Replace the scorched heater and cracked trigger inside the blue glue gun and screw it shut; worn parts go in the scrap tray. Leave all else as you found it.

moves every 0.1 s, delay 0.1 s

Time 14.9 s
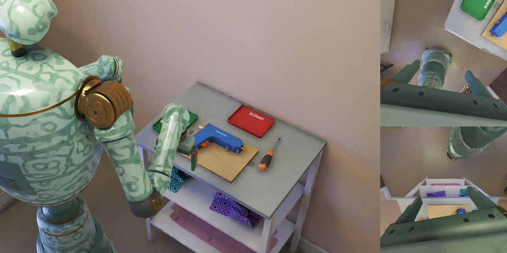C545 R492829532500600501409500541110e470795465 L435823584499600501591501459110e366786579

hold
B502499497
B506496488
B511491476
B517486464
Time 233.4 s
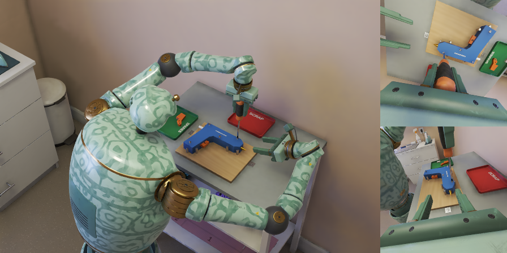C545 R567852576427541555560500580057e570847485 L551837601500600500407501538031e483797625

hold
hold
L499503500500477501500
L499503500500454501500
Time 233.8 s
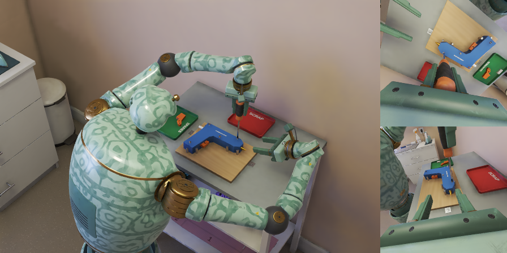C545 R567852576427541555560500580057e570847485 L550837601501600500405501530031e483797625

L498503500500444501500
L498503500500443501500e502510504
L498503499500443501500
L499503499500443501500
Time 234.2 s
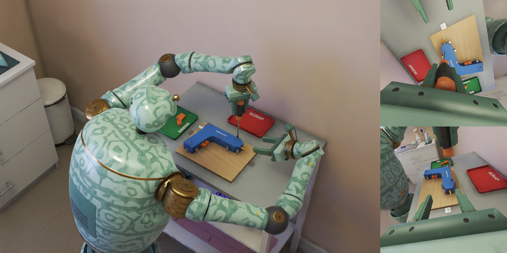C545 R567852576427541555560500580057e570847485 L550837601500600500412500452031e484800626

L499503499501442501500
L499503499501446500500
L499503499500465500500
hold
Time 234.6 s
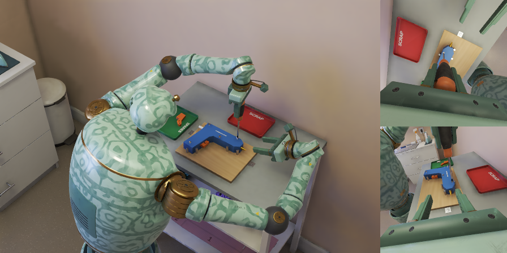C545 R567852576427541555560500580057e570847485 L549837600500600500470500404031e485802627

hold
L500503500501500500500
hold
hold
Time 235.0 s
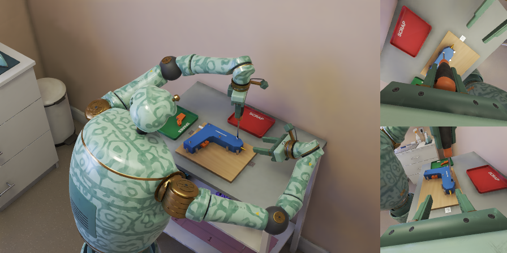C545 R567852576427541555560500580057e570847485 L549837600500600500476500403031e485802627

L500499501
L500495501
L500491500
L500489500501504499500
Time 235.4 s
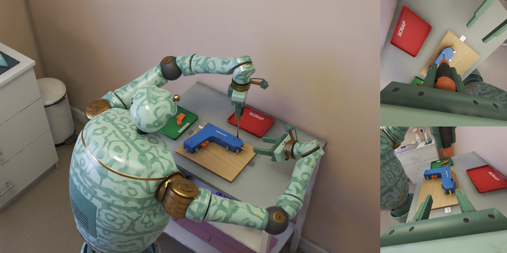C545 R567853576427540555560500580057e570847485 L549836600500600499476499403031e485801626

L500491500500524499500
L499494501500545500500
L498495503500556500500
L495494505500557499500
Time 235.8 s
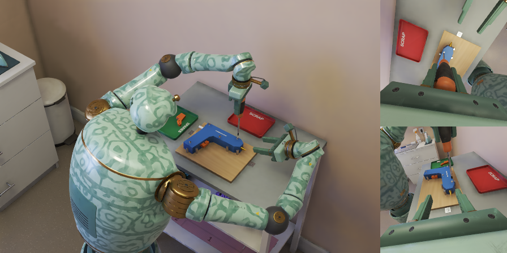C545 R567852576427541555560500580057e570847485 L549833601500600500437500422031e484797625

L492494507500558499500
L490494508500558500500e491495509
L488494509500558500500e489494510
L485495510500558499500e486492514
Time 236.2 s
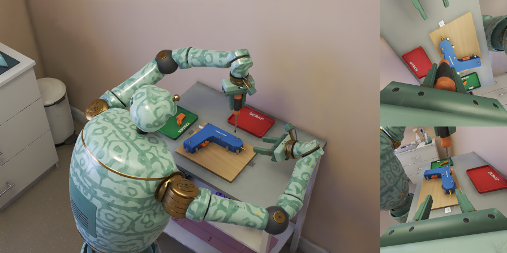C545 R567852576427540555560500580057e570847485 L546830604500600500400500494031e480794629

L483496511500558499500e485492515
L482495512500558500500
L480497512500558500500
L480499513500558500500
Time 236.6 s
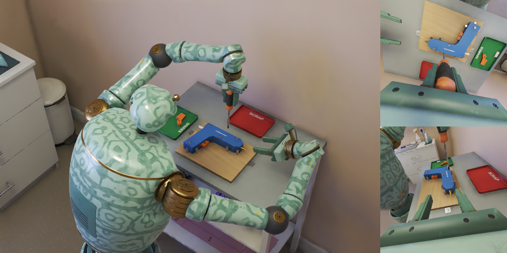C545 R567852576427541555560500580057e570847485 L539829609500600500429500571031e472790635

L480499513500559499500
L480499512500559500500
L480500511500558500500
L482501511500558500500
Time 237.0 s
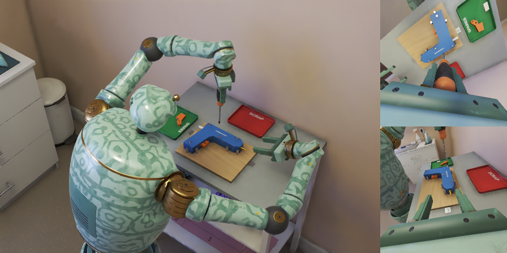C545 R567852576427540555560500580057e570847485 L531829614500600500506500600031e464788641

L483501510500558500500
L485501508500558500500
L488501506500558500500
L491501505500558500500
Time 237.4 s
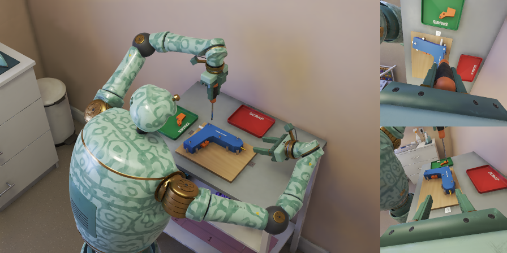C545 R567852576427540555560500580057e570847485 L525830618500600500578500562031e458787645

L494502503500559500500
L497502502500555500500
L498500500500535500500
hold
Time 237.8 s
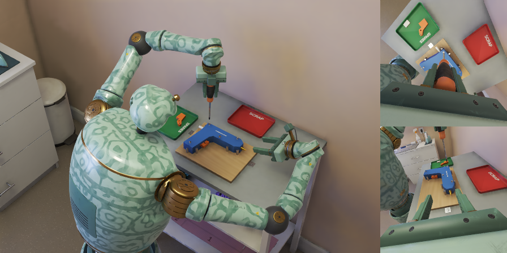C545 R567852576427541555560500580057e570847485 L523831620500600500599500488031e456786646

L499499499500502500500
L500500500
hold
hold
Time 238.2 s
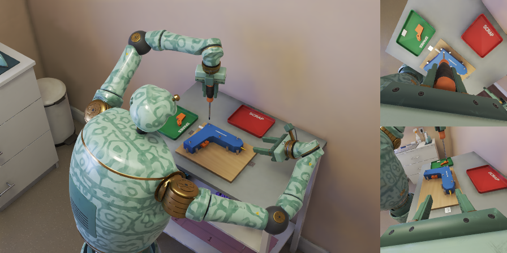C545 R567852576427541555560500580057e570847485 L523831620500600500599500483031e456786646

hold
L499507498500484500500
L500514498500470500500
L500516499500476500500
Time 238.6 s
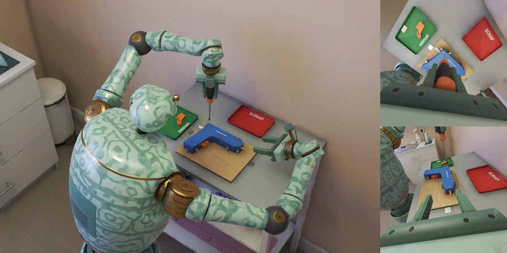C545 R567852576427541555560500580057e570847485 L523834619500600500600500504031e456788647

L500513499500494500500
L499507499500516499500
L498507500500533500500
L499507501499541500500
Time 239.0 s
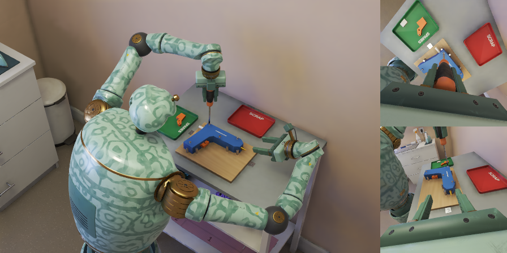C545 R567852575427541555560500580057e570847485 L523836619501600501599499489031e456789647

L499507501499543501500
L498507501499544501500
L498507501499541500500
L499507501499527500500
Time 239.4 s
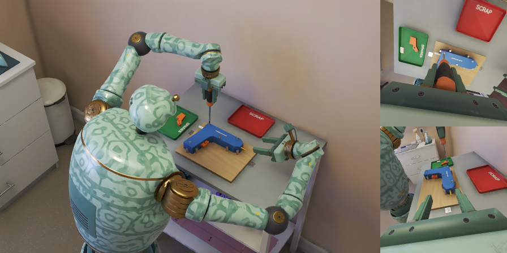C545 R567852576427540555560500580057e570847485 L522836619501600500576499435031e455788647

hold
L500507500
L499507500500501501500
hold
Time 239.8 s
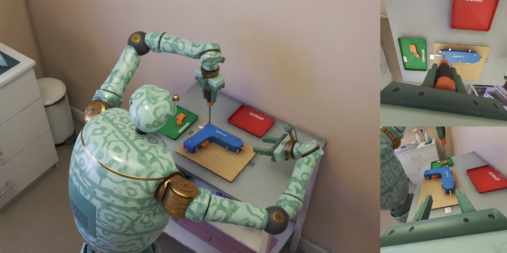C545 R567852576427541555560500580057e570847485 L522836619501600501570500428031e455788647

L500506500
L500501500
L499496500
L499495500
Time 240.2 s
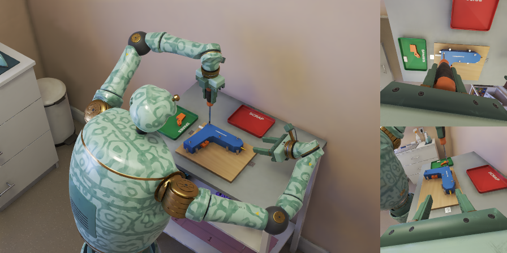C545 R567853576427541555560500580057e570847485 L522836619500600500570500428031e455787647

L499495500
hold
hold
L500499499500479500500
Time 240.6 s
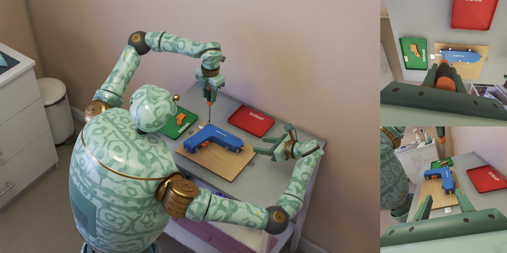C545 R567852576427541555560500580057e570847485 L522835620500600500569500428031e455787647

L501499498500457500500
L501500498500448500500
L501500499500448500500
L501500500500447500500e505507502
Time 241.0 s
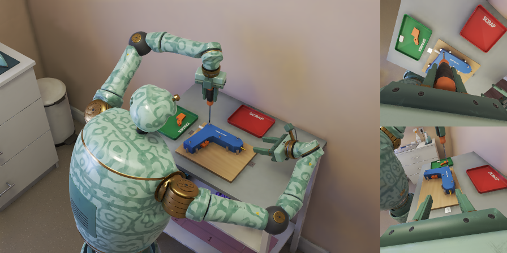C545 R567852576427541555560500580057e570847485 L523835619500600500599500487031e456788647

L502500500500447500500
L502500500500447500500
L501500500500451500500
L500504500500468500500
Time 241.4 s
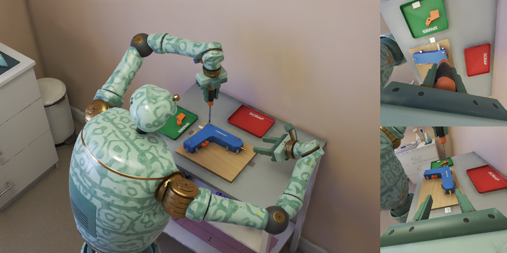C545 R567852576427541555560500580057e570847485 L524835619500600500581500558031e457790648

L499509500500490500500
L499508499500515500500
L498504499501533500500
L498504499500542500500
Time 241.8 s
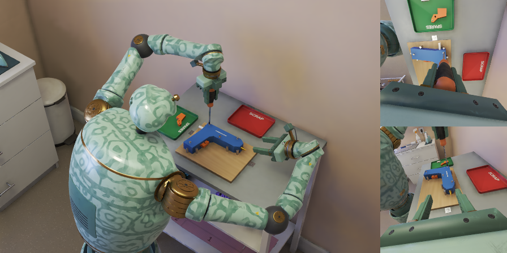C545 R567852576427541555560500580057e570847485 L523837619500600500588499548031e457791648

L498504500500543500500
L498504500500543500500
L498504500500541500500
L499504501500527500500
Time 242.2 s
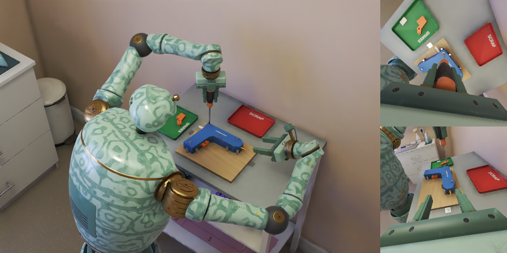C545 R567852576427541555560500580057e570847485 L523837619501600500600500490031e456790648

hold
hold
hold
L500504500500482500500
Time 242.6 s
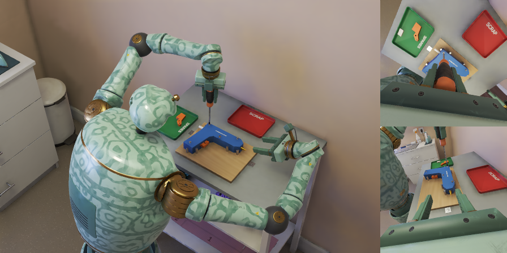C545 R567852576427541555560500580057e570847485 L523837619500600500598500481031e456790648

L501504500500462500500
L502504501500453501500
L502504501500455501500
L501504501500471500500
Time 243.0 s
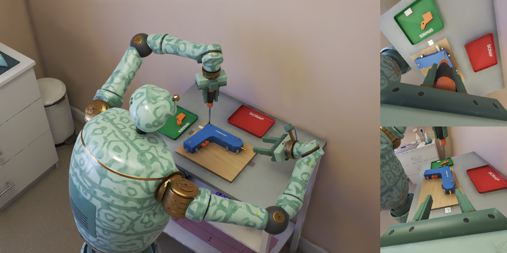C545 R567852576427541555560500580057e570847485 L523837619500600500592500539031e457791648

L500504500500488500500
L500504500500498500500
hold
L500504500500497500500
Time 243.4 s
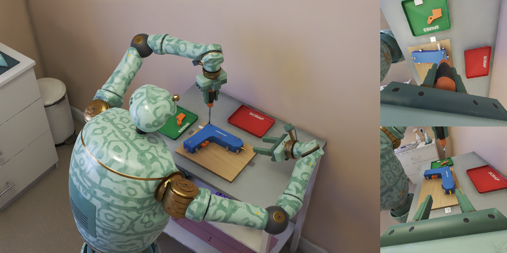C545 R567852576427541555560500580057e570847485 L524837619500600500587500549031e457791648

L500504501500481500500
L500504501500467500500
L500504501500474500500
L500504501500489500500
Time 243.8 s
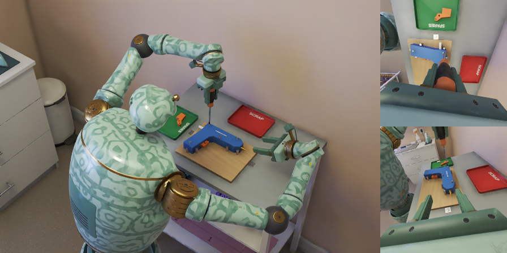C545 R567852576427541555560500580057e570847485 L524837619500600500567500574031e458791648

hold
hold
L500504501500476500500
L501503502500456500500
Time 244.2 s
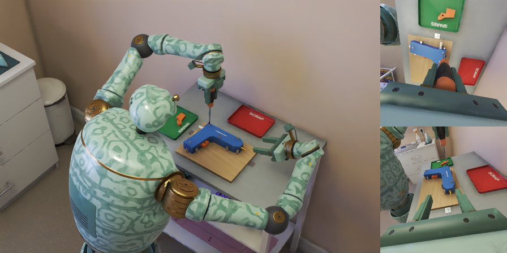C545 R567852576427541555560500580057e570847485 L524837619500600500556500583031e458792648

L501503502500465500500
L500503501500486500500
hold
hold
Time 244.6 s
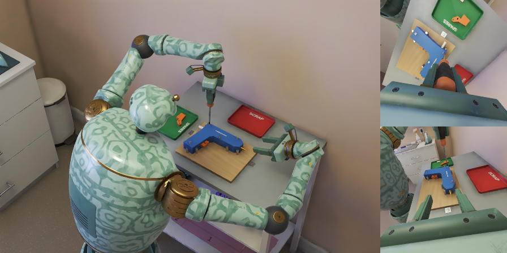C545 R567852576427541555560500580057e570847485 L524837620500600500527500596031e458792648

L500503501500478500500
L500503502500456500500
L500503503500446500500
L500503503500445500500e503510504
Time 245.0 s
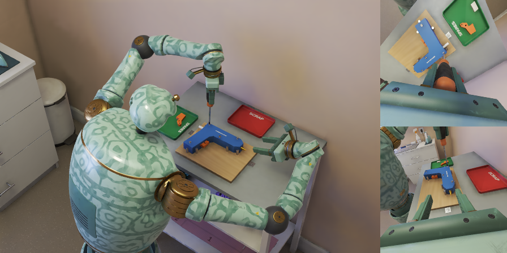C545 R567852576427541555560500580057e570847485 L524837620500600500478500598031e458794649

L499503503500445500500
L499503502500445500500
L498503502500444500500
L498503502500444500500
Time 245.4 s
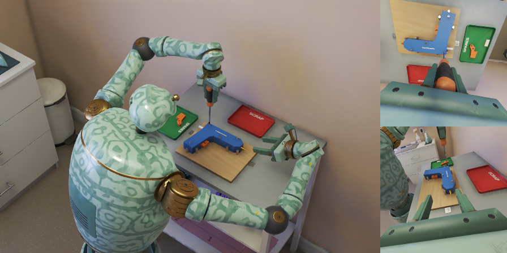C545 R567852576427541555560500580057e570847485 L523837621500600500415500553031e459797650

L498503501500445500500
L498503501501445500500
L498503500501445500500
L498503500500444500500
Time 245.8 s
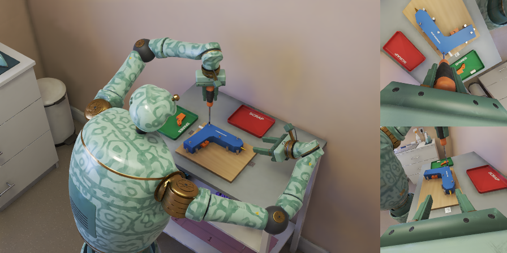C545 R567852576427541555560500580057e570847485 L522836621500600500403500476031e459800651

L498503500500444500500
L498503500500448501500e503513503
L499503500501467501500
L500503500501487500500
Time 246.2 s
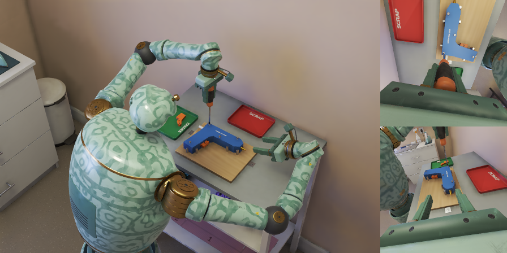C545 R567852576427541555560500580057e570847485 L522837621500600499439500420031e460804652

hold
hold
L500499501
L500495501
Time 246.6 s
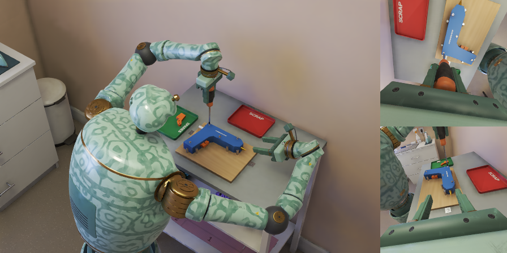C545 R567852576427541555560500580057e570847485 L522836621500600500441500419031e460804652

L499492500
L499490500
L499493500
L500497500
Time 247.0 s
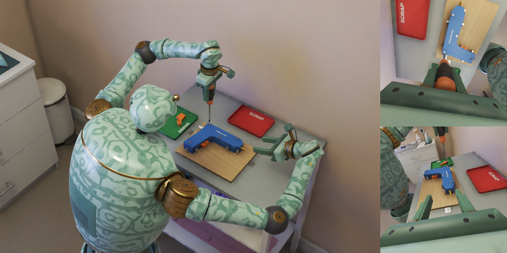C545 R567852576427541555560500580057e570847485 L522833621500600500441501419031e460801651

hold
hold
R497500499482509505512 L499495499
R495500498465518510500 L499491499
R495499498458523511500 L499489500
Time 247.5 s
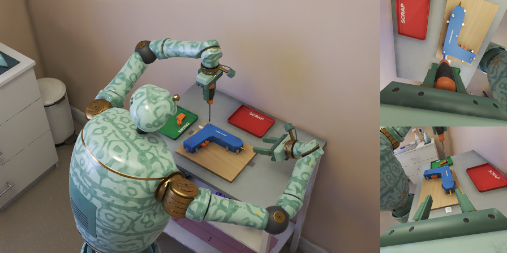C545 R567853576429546554566516573069e571844485 L522832621500600500441501419031e460800651

R495500498458526510500 L499489500
R495501498459529510500 L500484500
R495501497461531509500 L497480500499500500500
R495502497462533508500 L485483506497502498500
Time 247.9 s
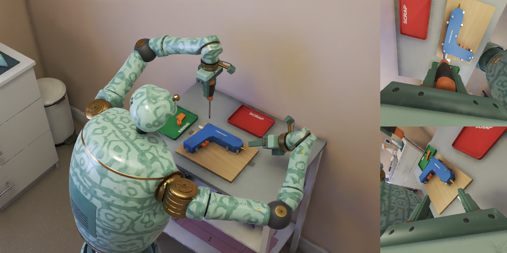C545 R565853575440566546579557521069e572837485 L522827621500600500441500419031e459796649

R495502497464535506500 L471490515495504496500
R494503498466537505500 L461495522493506493500
R495503498467539504500 L456497523491508492500
R496504497469540502500 L454498523490509492500
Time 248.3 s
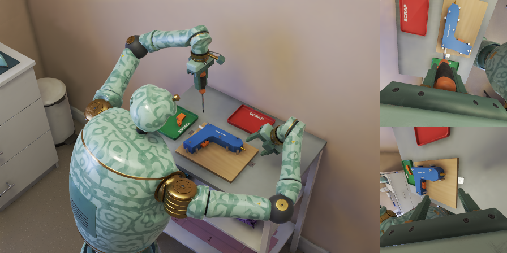C545 R563854574454582535566558451069e573832488 L510823628508599492436499423031e442801659

R496505497471541500500 L454498524490509491500
R496506497474543499500 L454498524491508491500
R497505497476545498500 L455498523492508491500
R498505496478546496500 L460498520493507491500
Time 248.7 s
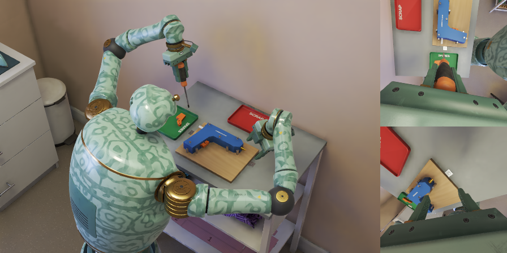C545 R561857573471593522520528406069e573827492 L491822638519595477427498432031e418810665

R498506497480546494500 L465498518493506492500
R499506497482547493500 L472499515495505495500
R499506497485546492500 L479499511497503497500
R498507496489539492500 L489499505
